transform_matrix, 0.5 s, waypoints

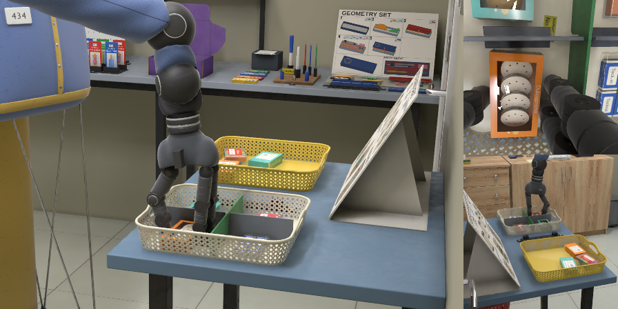R 897 -232 37, 14 5 -99, 92 35 15, 51, tips 0 -64 177, 15 13 190, -15 7 188. Base. Camera 1756 -1226 532, -60 76 -26, 78 62 2
matrix: -0.353 0.925 0.141 0.897 0.935 0.350 0.046 -0.232 -0.007 0.148 -0.989 0.037; gripper: 0.051; thumb: 0.000 -0.064 0.177; index: 0.015 0.013 0.190; middle: -0.015 0.007 0.188
base: 0.000 0.000 0.000

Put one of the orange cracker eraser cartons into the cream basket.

matrix: -0.366 0.921 0.136 0.897 0.931 0.362 0.053 -0.232 -0.001 0.146 -0.989 0.037; gripper: 0.032; thumb: 0.000 -0.048 0.178; index: 0.015 0.012 0.190; middle: -0.015 0.010 0.189
base: 0.000 0.000 0.001
